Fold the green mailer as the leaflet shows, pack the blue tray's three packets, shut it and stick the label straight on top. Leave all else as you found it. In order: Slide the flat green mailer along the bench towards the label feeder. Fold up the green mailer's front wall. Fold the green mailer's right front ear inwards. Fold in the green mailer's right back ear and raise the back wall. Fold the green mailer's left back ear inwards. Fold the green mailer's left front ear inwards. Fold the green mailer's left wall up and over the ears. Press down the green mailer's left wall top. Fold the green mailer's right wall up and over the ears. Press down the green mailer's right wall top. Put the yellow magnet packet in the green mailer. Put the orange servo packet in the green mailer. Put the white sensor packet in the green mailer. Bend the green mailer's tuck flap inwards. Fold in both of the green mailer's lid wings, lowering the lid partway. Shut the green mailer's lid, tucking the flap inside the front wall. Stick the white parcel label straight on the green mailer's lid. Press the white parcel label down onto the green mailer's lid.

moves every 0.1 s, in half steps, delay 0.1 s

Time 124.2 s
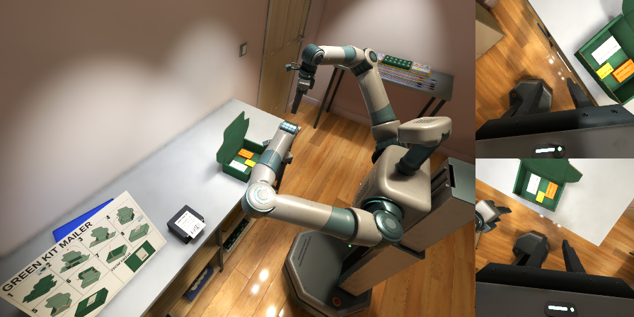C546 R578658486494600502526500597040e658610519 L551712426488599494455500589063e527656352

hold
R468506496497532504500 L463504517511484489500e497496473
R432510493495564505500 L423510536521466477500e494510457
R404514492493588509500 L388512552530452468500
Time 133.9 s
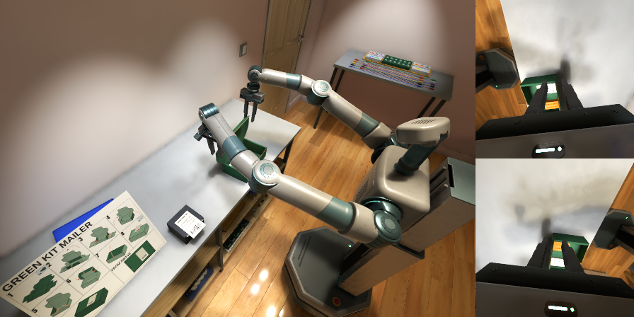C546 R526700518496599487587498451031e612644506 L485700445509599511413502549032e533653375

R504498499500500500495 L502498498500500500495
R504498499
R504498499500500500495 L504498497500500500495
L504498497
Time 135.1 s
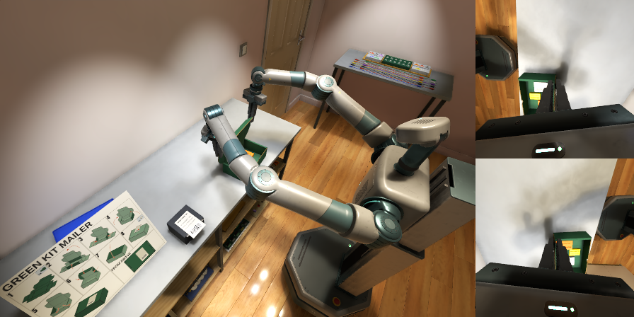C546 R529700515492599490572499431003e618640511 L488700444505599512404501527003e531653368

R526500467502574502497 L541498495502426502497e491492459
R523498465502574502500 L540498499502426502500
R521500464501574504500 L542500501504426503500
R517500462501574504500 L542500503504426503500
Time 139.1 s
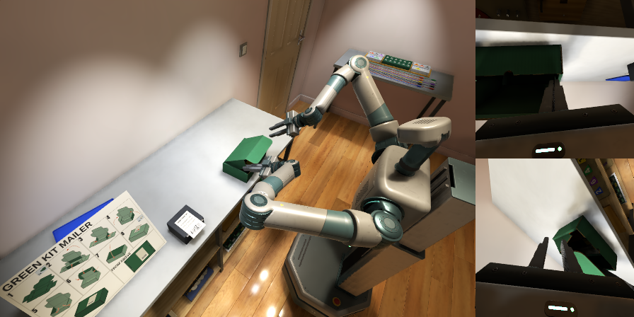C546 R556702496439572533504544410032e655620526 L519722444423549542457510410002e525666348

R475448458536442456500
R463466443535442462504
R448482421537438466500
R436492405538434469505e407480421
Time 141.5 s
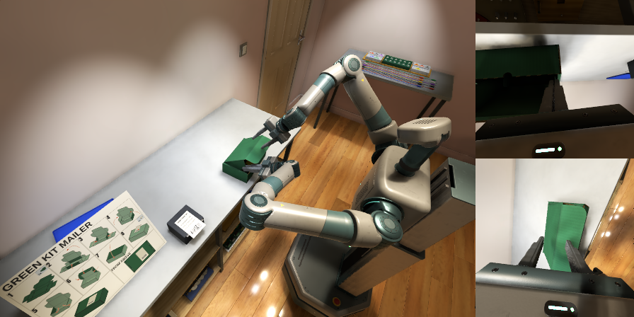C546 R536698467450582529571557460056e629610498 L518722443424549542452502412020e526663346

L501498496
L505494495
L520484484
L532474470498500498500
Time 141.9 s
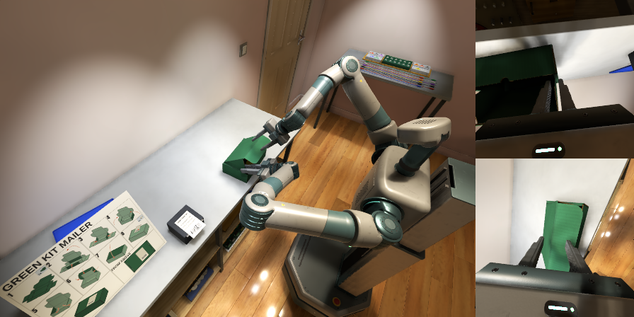C546 R536700467450582529571557460056e629610498 L518722442424548543450498413020e526662346

L520470452494500487500e504468454
L500474439487498476500e506452424
R502500500 L474480436482498467500
R500504500 L461486444481498463500
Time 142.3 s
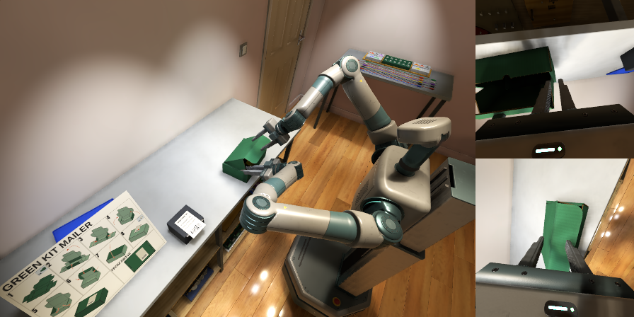C546 R536700467450582529571557460056e629610498 L520718434428556540450498413020e526655336

R500506500 L452490469479498461500
R500506500 L442492498479498461500
R502504502 L429492531477500459500
R502502502 L418492554476500454504e502478559
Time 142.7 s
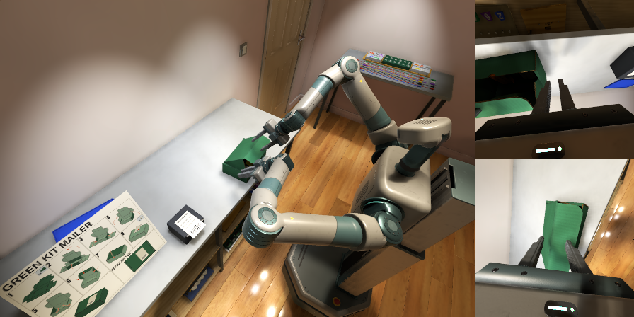C546 R536700466450582529572557460056e628611498 L513716429440573533451499413020e528651328

L415494566476498452500e501486587
L420494568478498455500e502494611
L432496572481498461503
L447498578484500470500
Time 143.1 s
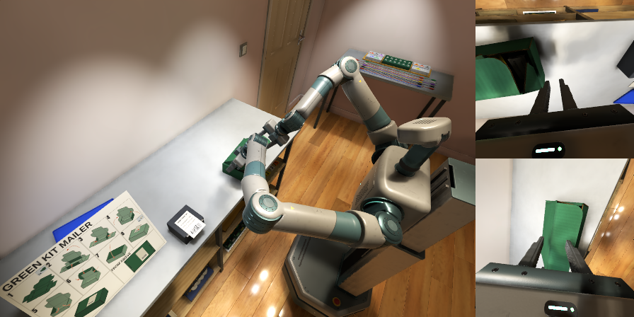C546 R535701467450582529572557460056e628611498 L499716438461590521451499413024e528648339

L466502592489500478507
L479504612492500487500
L496508625493500491516
L512512627495500493500
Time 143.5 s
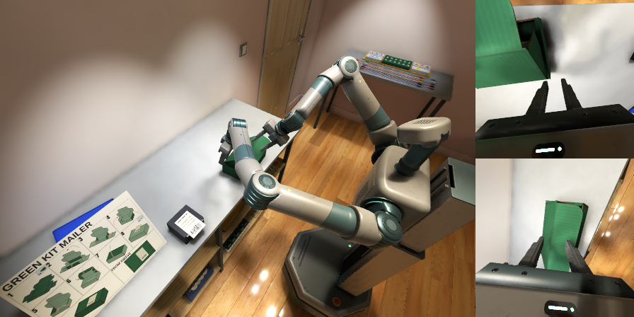C546 R535701467450582529572557460056e628611498 L490716455477596514451501413048e532651368

L527518616495500493522
L537522604495500493500
L536524579497500496528
L526528548
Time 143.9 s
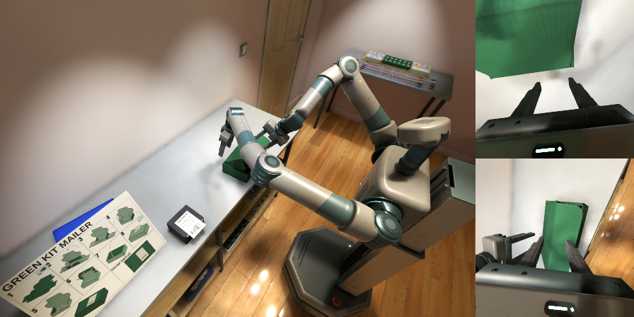C546 R535701467450582528572557460056e628611498 L493718473481598511451500413072e538655386

L514522520
L505516505
hold
hold
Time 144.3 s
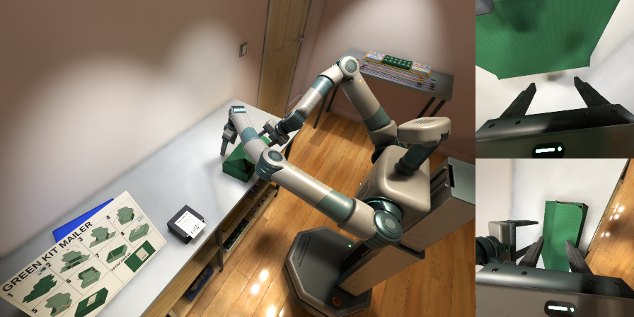C546 R536701467450582529572557460056e628611498 L496722479482598510451500413100e541658393

hold
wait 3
L503496496
R500500498
hold
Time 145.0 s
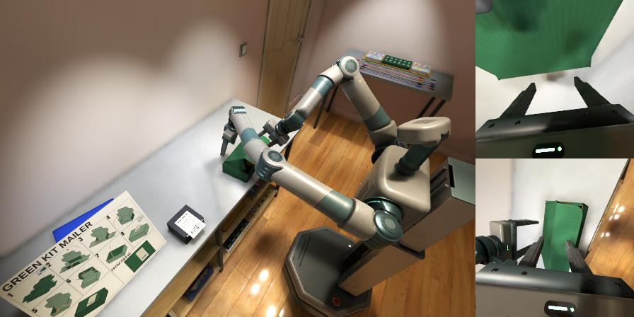C546 R536701467450582529572557460056e628611498 L496723479482598510451500413100e541658393

L503498496
hold
hold
L504526499
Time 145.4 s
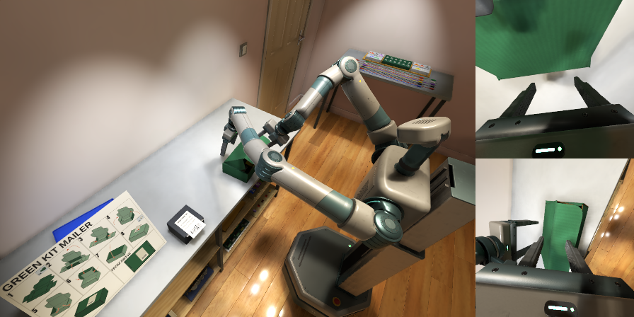C546 R535701467450582529572557460056e628611498 L496723479482598510451500413100e541658393

R500500498 L506548497
R496514501 L511554493
R491528505500500502500 L515538490
R487538508505500511500 L513520492
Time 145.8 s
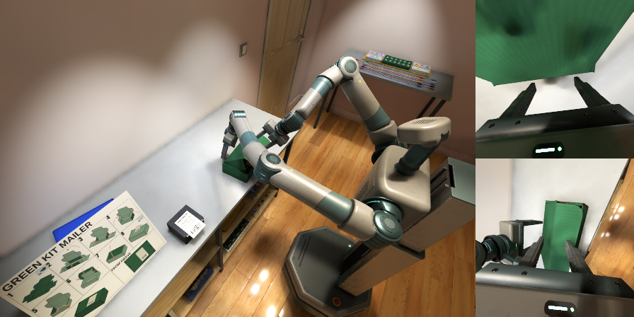C546 R535702467450582529572557460056e628611498 L497729479482598510451500413100e540661392

R487536510512500520500 L509508493
R487528508516500528500e476514487
R489520509520500535500e472514482
R489514507521500537500
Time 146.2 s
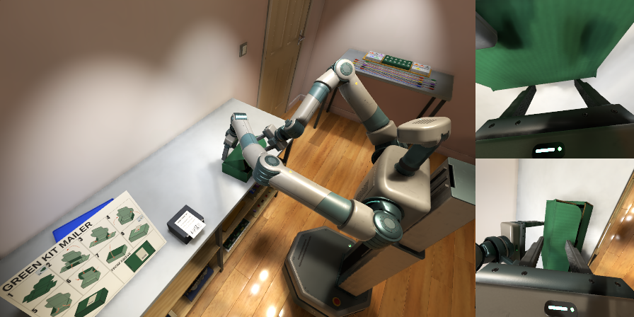C546 R533707468442574533565567464056e625614498 L498731478481598510452500413100e539662390

R491512507521500537496
R496512503517500526500
R500514498510500517495
R506520497503500506500
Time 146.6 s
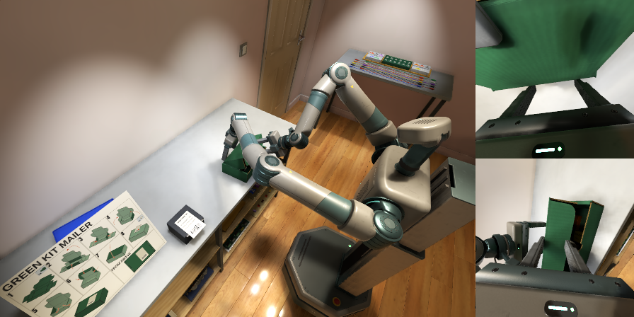C546 R532710469430559540552581471048e620617496 L498731478482598511452500412100e539662390

R509528495502500502495
R509532495
R509536495500500500495e480526499
R506536497e480526497
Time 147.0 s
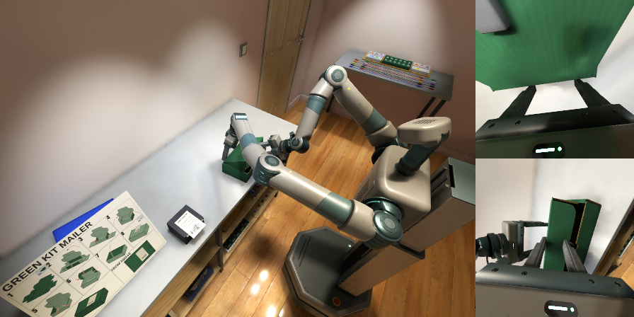C546 R533714468429557540550582472039e617620495 L498731478482598511452500412100e539662390

R506534497498500498500
R510524497494500487500
R517514494485502474500
R524512489479502463497
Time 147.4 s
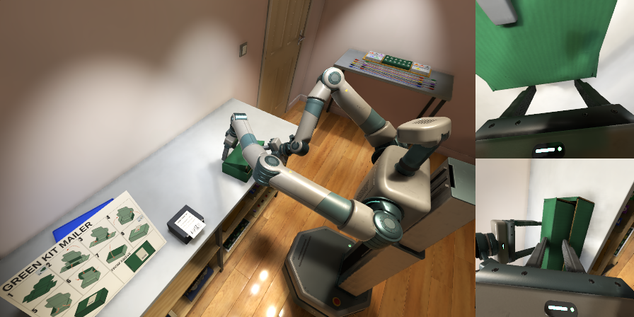C546 R534719467431561539553579471039e615623495 L498731478482598511452500412100e539662390

R528518486477500461506
R526526483482500469500e509498509
R520532486488500482507e496510503
R513538490495500491500
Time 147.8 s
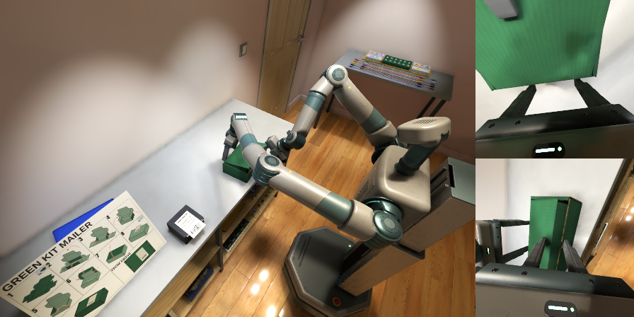C546 R538723466444577532567564463053e619620497 L498731478482598510451500413100e539662390

R509542493
R507542495
R504540497 L502492498
R504528499 L496464499
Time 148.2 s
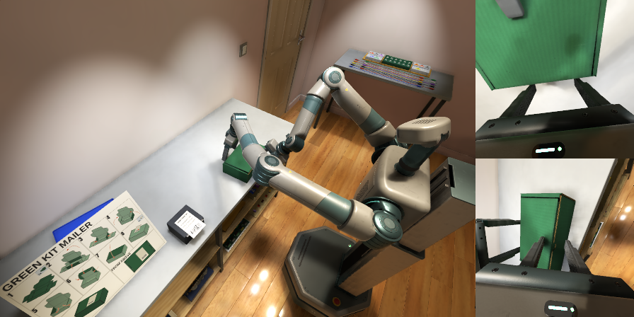C546 R539729465446579531569562462053e617623497 L498731478482598510451500413100e539662390

R504512499 L492436501500504500500
R506482499 L491428495496518499500
R508454501e524468501 L496442485494536499497
R517436506503500506500e532456500 L501460474490560501500
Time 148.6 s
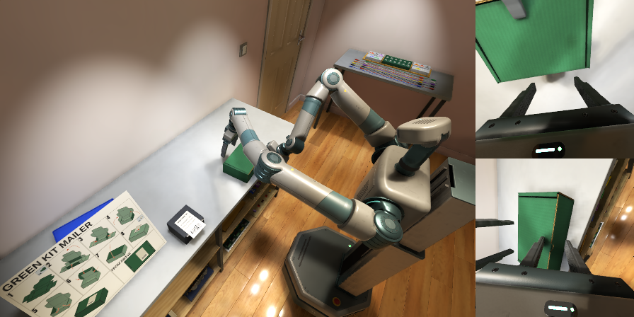C546 R540730465446578531569562462053e616625498 L497723478483598510447499415100e540658391

R527430512510500517500 L505470464488580500500
R542438518515500526500 L508478457486592500495
R546446522516500530495 L510482455486596500500
R536462517513500524500 L510484455486598498495
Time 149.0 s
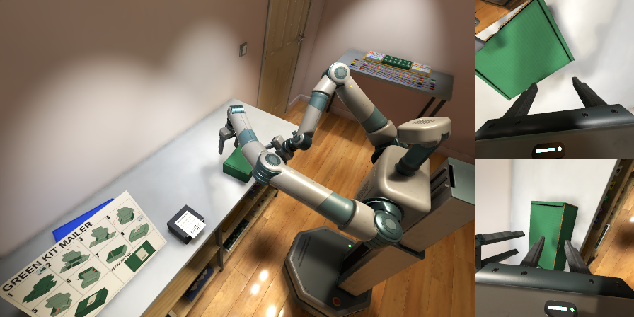C546 R544720467439571535562570466052e621618498 L497718472487599510416494446092e538656387

R521480509508500513495 L510484455484598498500
L508484453484598498495
R502496500502502500497 L510484453484598500500
R502498498 L510484453486598500495
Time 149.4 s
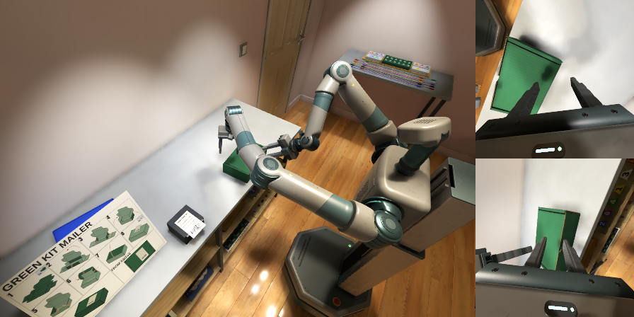C546 R547716469433564537556577469039e623617500 L498716465493599507400493500082e536655382

R502498498500500500500 L510486457486594500500
L508490467490568499495
hold
L505496493498514500495
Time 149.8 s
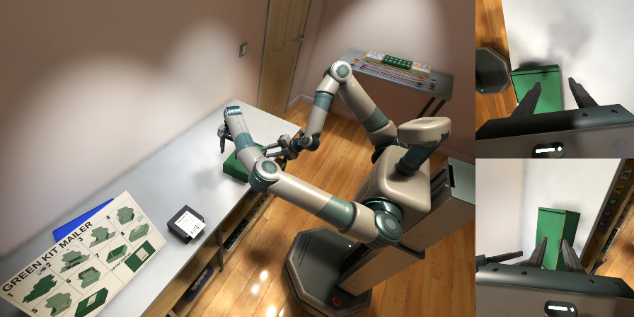C546 R547716469433564538556577469039e623617499 L499714459495600503411494546072e534654378

hold
L502498498500500500495
hold
L502498498500498500495
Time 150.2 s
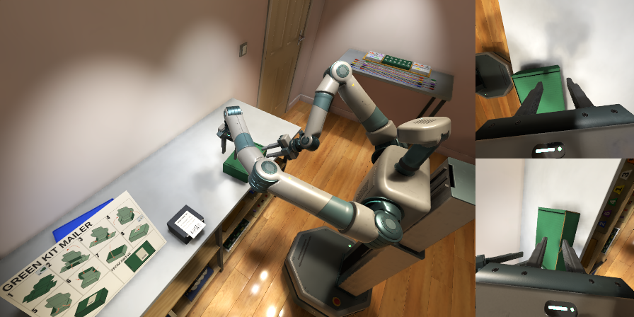C546 R547716469433564538556576469039e623617499 L500714458496600503413495549062e534654377

hold
L502498500500500500495
hold
L502498500500500500495
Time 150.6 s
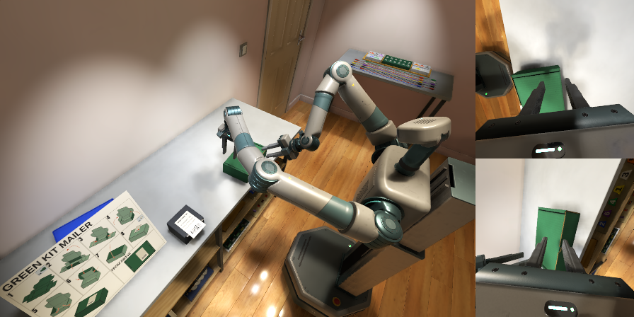C546 R547716469433564538556576469039e623617499 L500714458496600503413495549052e534654377

hold
L502498498500500500495
hold
L502498498500500500495
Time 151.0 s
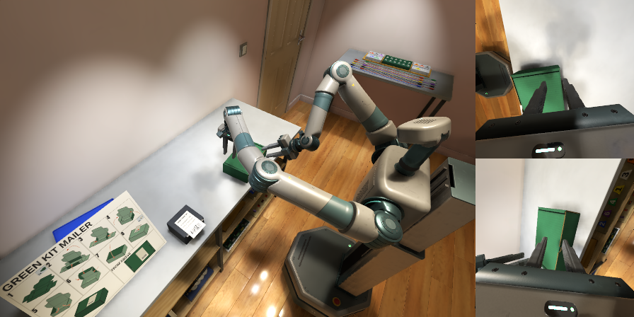C546 R547716469433564538556576469039e623617499 L499714459496600503413495549042e534654377

hold
L502498498500500502495
hold
L502498498500500500495
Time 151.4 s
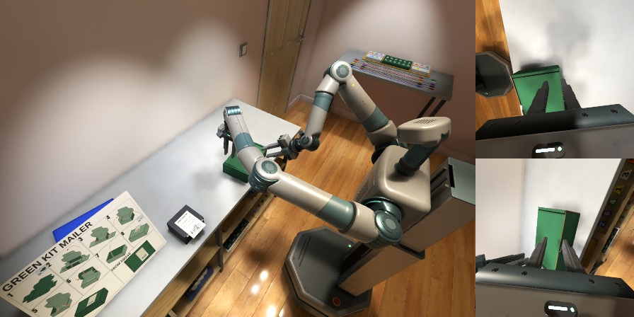C546 R547716469433564538556576469039e623617499 L499714458496600503413495549032e534654377

L498498482501500504500
L493498449507502511500
L485498413514502520500
L477498382519504527500e460488325
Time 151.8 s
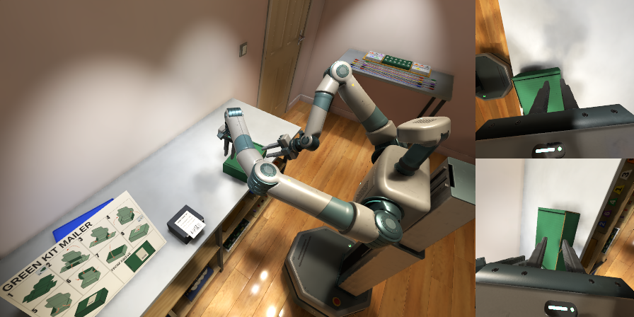C546 R547716469433564537556576469039e623617499 L499714455492600504413491549027e533654374

L475500368520504531500e469498308
L476500362522506533500e481504304
L478500360522506533500
L478502360522506531500
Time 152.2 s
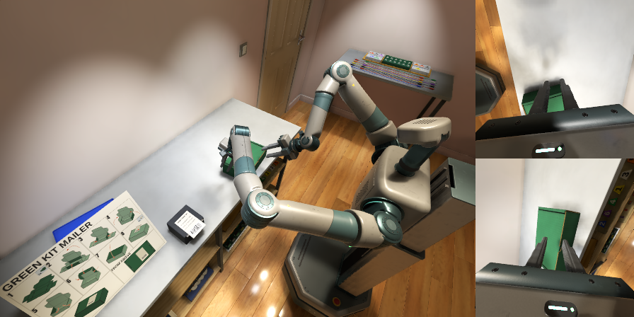C546 R547716469433564537556576469039e623617499 L494714433474595516418469549027e527653343

L476504360522506531500
L476508360520504531500
L476512362520504533500
L476514362520504533500e562552322
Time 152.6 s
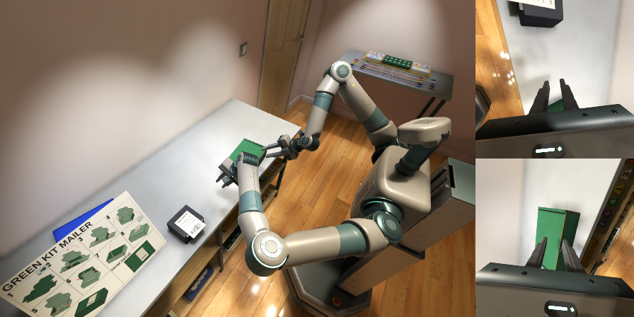C546 R547716469433564537557576469039e623617500 L490715410458586529427449546027e530658310

L476516362522504533503e575556330
L476516362522506533500
L476516362522506533500
L473520363520504533500
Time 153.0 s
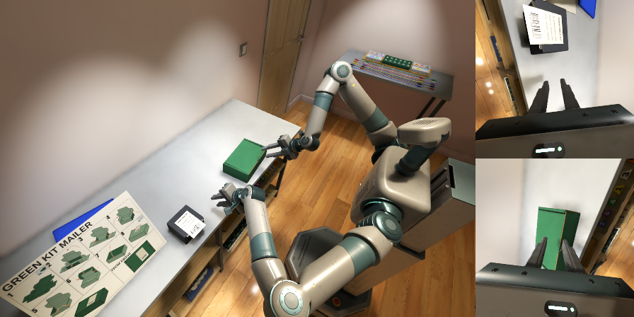C546 R547716469433564537556576469039e624617500 L485718387444572540440431540030e542667281

L469522367518504531500
L460528372513502522500
L451532381506502513503
L451530409
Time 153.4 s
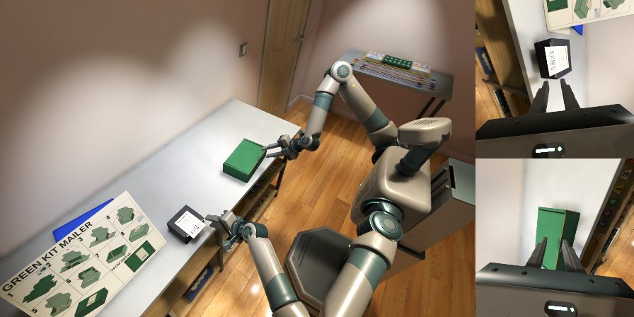C546 R547716468433564538556576469039e624617500 L480722365434558548452419534031e560676259

L459522444
L475512475
hold
hold
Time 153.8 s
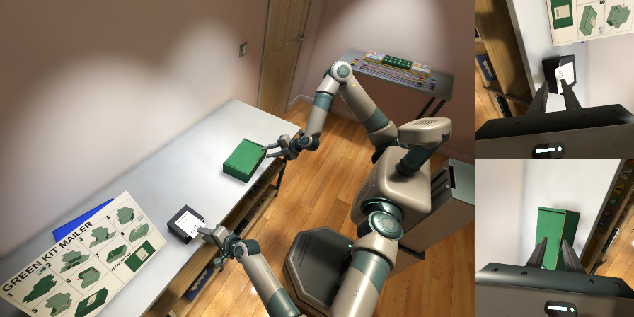C546 R547716469433564538557576469039e623617500 L473726356434557548454418534033e566677254

L502498500
hold
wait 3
L503496504
hold
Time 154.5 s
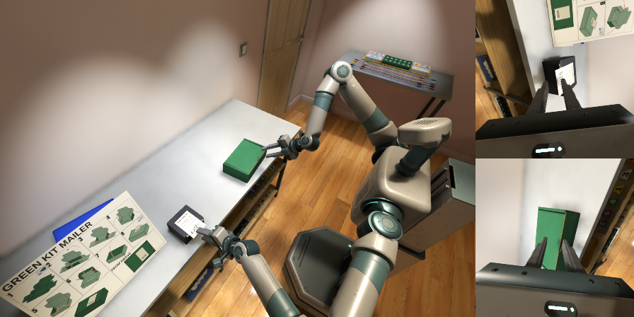C546 R547716469433564538556576469039e623617500 L473727355434557548454418534033e566677254

L503496504
hold
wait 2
L495496509
L486496518
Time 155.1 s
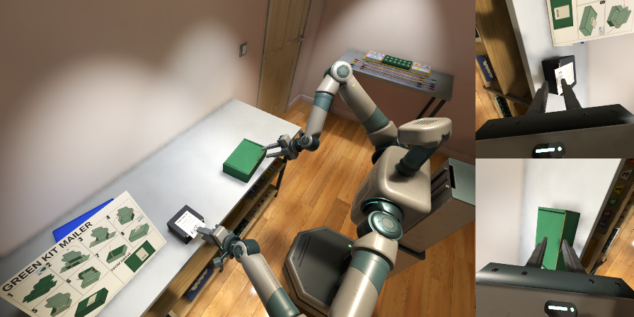C546 R547716469433564538556576469039e623617500 L473726356434557548454418534033e565677254

L479496525500498500500
L477496523
L484496518
hold
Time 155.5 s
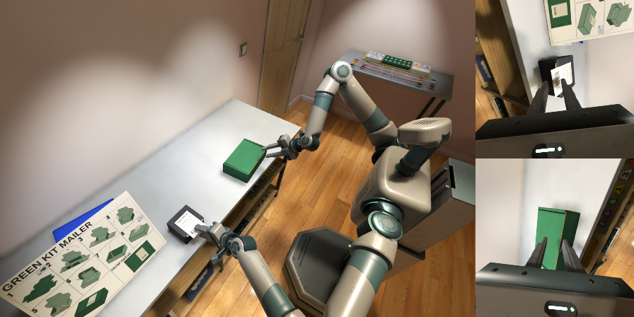C546 R547716469433564538557576469039e623617500 L469726360433557548453418533033e561677258

hold
L502496500
L502496500500500500467
hold
